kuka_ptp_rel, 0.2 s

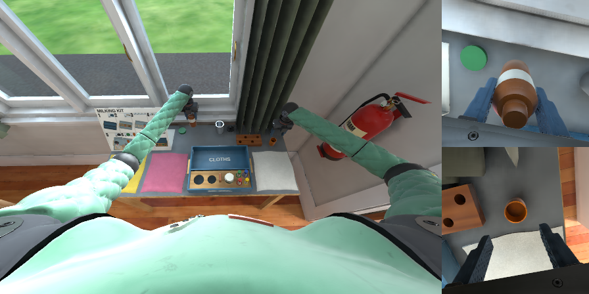R joints 35 51 -53 98 57 -83 36, 718 -370 132, 0 1 -100, 2 -100 -1, 63. L joints 37 22 -37 79 37 -98 28, 856 201 144, 0 0 -100, -2 -100 0, 49. Torso joints 887. Base. Head 0 57. Camera 135 -3 901, 53 0 -85, 0 -100 0

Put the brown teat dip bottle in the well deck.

L: PTP_REL {A1 -1.98, A2 1.49, A3 -0.59, A4 5.83, A5 0.96, A6 -1.97, A7 -1.49}
L: GRIP(41.1)
